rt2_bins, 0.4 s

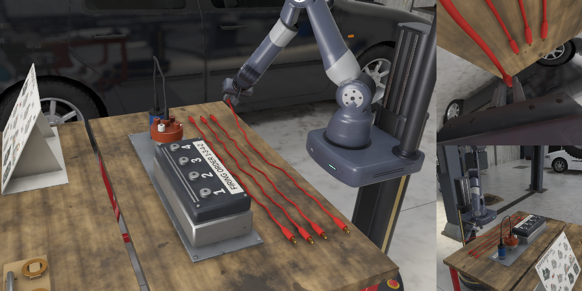R 313 -436 102, 4 -70 -71, 95 -19 24, 15. Base. Camera 1002 1025 779, -36 -80 -49, -92 39 3

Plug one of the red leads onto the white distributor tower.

0 152 150 152 138 81 91 254 128 128 128
